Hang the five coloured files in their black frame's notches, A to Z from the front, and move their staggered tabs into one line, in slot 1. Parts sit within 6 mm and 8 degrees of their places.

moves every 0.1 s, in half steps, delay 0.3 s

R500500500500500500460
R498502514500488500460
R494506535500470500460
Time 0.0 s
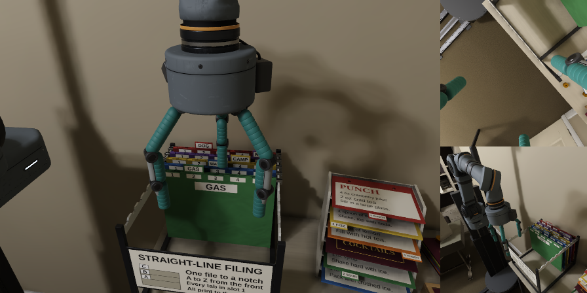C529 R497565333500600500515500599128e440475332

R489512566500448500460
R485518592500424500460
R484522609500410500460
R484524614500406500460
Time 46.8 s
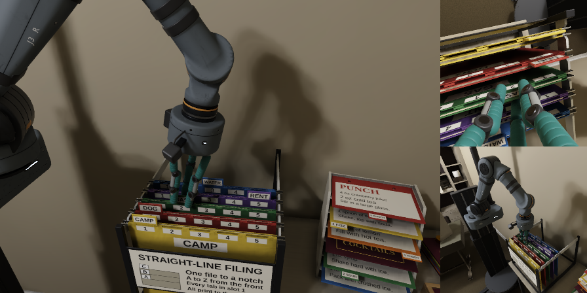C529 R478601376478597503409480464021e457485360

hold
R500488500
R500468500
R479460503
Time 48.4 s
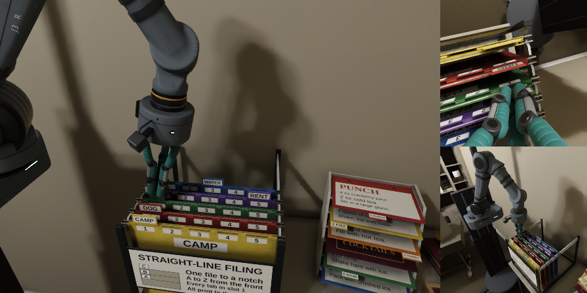C529 R464596378478597504409480464007e446478360

R500516500
R498518499
R500512500
R500504500
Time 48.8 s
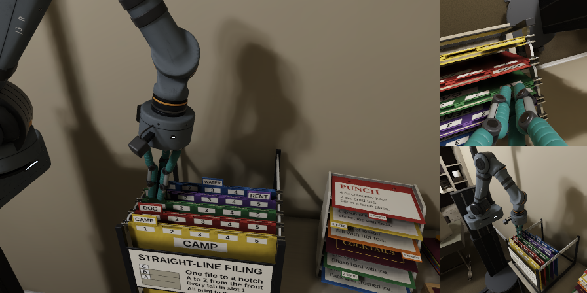C529 R464599378478597503409480464007e448479361

hold
hold
R500502500499500497514
hold
R502500501500500500500
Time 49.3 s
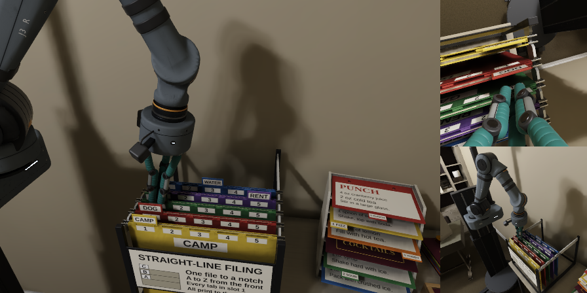C529 R464601378478597504409480464007e450480361

R500500500
hold
R500500500
R500486500
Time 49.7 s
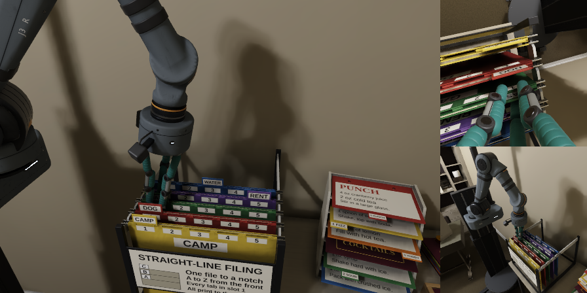C529 R464601378478598503409481464021e450480361

R500460500
R520450500
R555460500
R587478499
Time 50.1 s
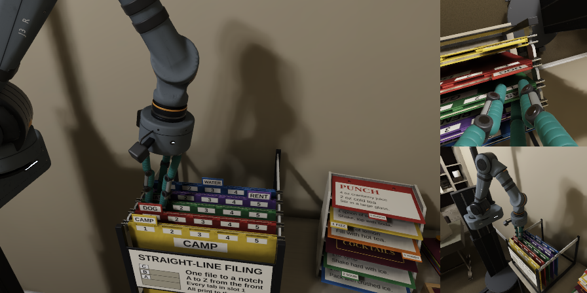C529 R464600378478597503409481464021e449480361

R600494499
R600502499
R597502497
R598500498
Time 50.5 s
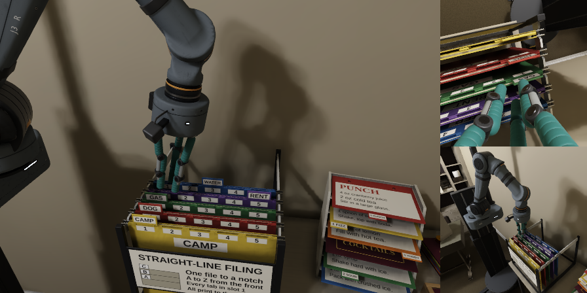C529 R474592378478598504409481464021e450480359

R600502499
R600504499
R598506498
R585510498
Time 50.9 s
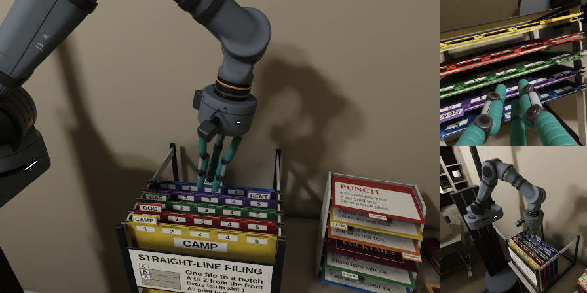C529 R495591378477597503409480464021e463490361

R566512500
R544510501
hold
hold
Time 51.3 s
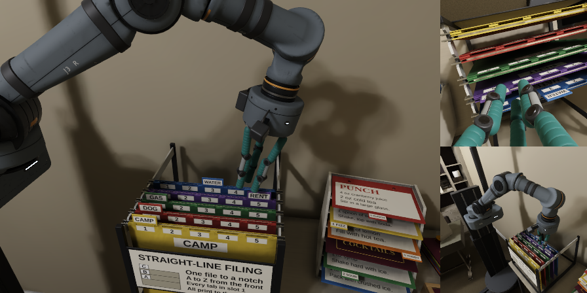C529 R515592378477597503409480464021e476506363

hold
hold
R501514503
R501528503
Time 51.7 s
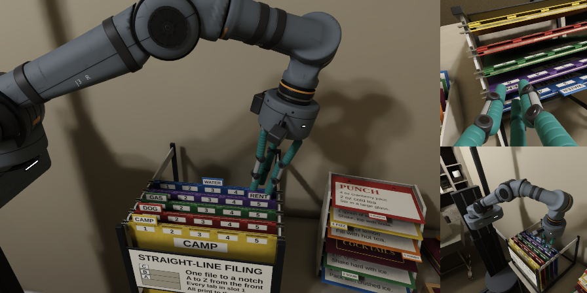C529 R520594378478597503409480464021e480513363

R499534502
R499532502500500500478
R501518503
R501506503
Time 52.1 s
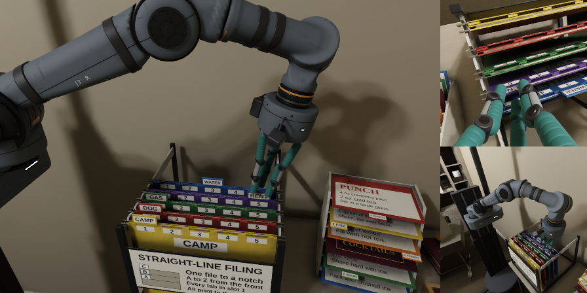C529 R520597378478597503409481464021e480513364

hold
hold
hold
R500496500
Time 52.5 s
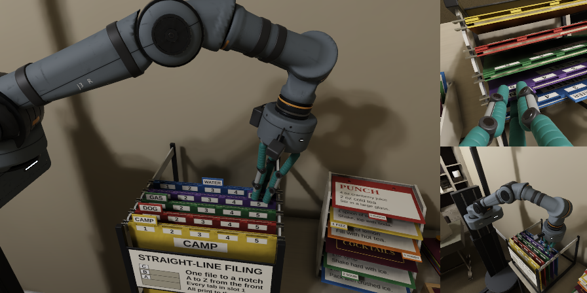C529 R520601379478597503409481464010e481515364

R500478500
R494460499
R464462505
R430474511
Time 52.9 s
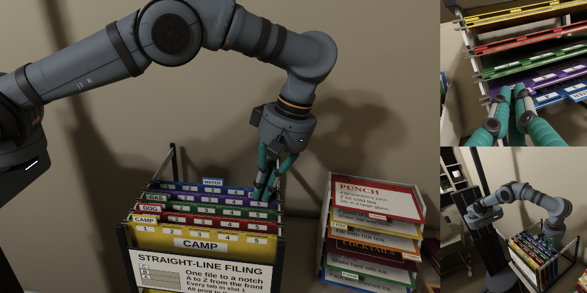C529 R520601379478597503409481464007e481515364

R411486515
R404494516
R402500515
R402500515
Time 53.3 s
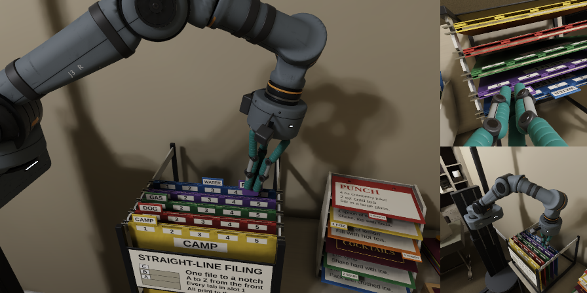C529 R513594380479598503409481464007e475503363

R400500515
R399500516
R401500517e447460513
R406502515
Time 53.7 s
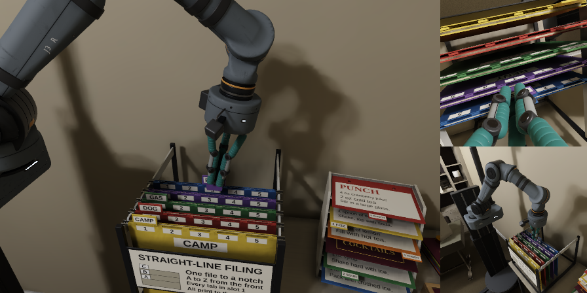C529 R493593383479598504409482464007e462489363

R425510513
R449520509
R475516501
hold
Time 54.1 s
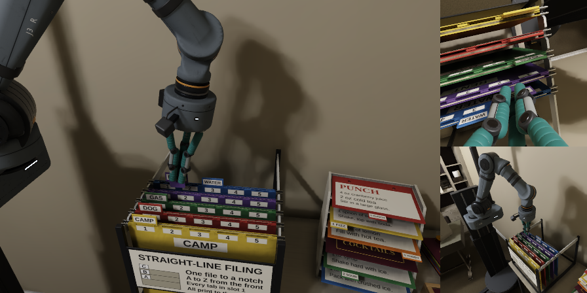C529 R472593386479598504409482464007e449480365

R500500500
hold
hold
R500504500
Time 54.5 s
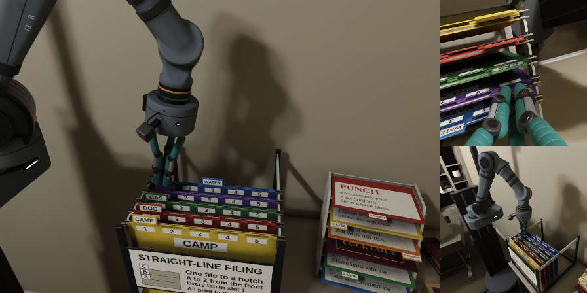C529 R465596387478598503409481464007e447479366

R501508498
R501512498
R500514500
R500518500
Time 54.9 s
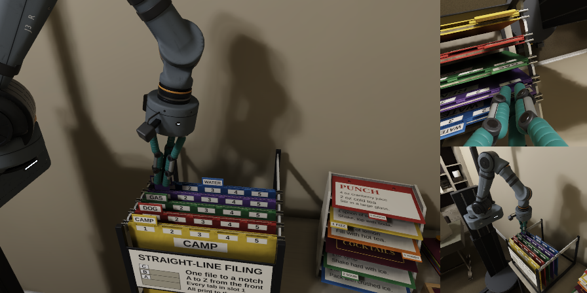C529 R465596387478597503409481464007e448479366

R498520499
R500514500
hold
hold
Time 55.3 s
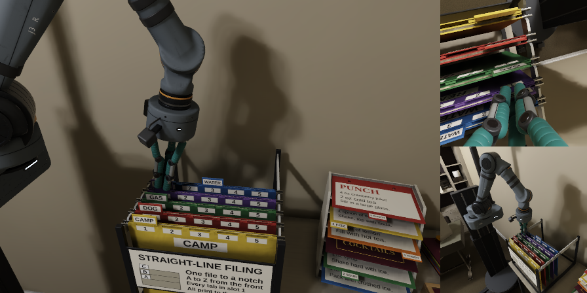C529 R465599387478597503409480464007e450481367

R500502500500500500514
hold
hold
hold
hold
